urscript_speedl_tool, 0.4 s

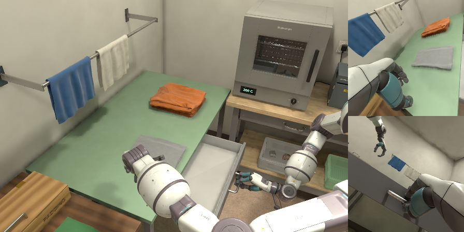R 370 1220 1113, -76 55 35, -50 -84 23, 0, tips 22 51 152, 31 66 154, 6 66 152. L -162 950 918, -3 100 8, 44 9 -89, 43, tips 22 -27 153, 30 -90 155, 6 -90 154. Base. Camera 1938, 1 57 82, 100 -1 0

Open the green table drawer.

speedl(in_tool([0.000, -0.021, -0.033, 0.00, 0.00, 0.00]), a=5) # right
rq_move(255) # right
set_thumb([0.000, 0.000, 0.000]) # right
set_index([0.000, 0.000, 0.000]) # right
set_middle([0.000, 0.000, 0.000]) # right
speedl(in_tool([0.000, 0.000, 0.000, 0.00, 0.00, 0.00]), a=5) # left
rq_move(164) # left
set_thumb([0.000, 0.000, 0.000]) # left
set_index([0.000, 0.000, 0.000]) # left
set_middle([0.000, 0.000, 0.000]) # left
set_base([0.000, 0.000, 0.000])
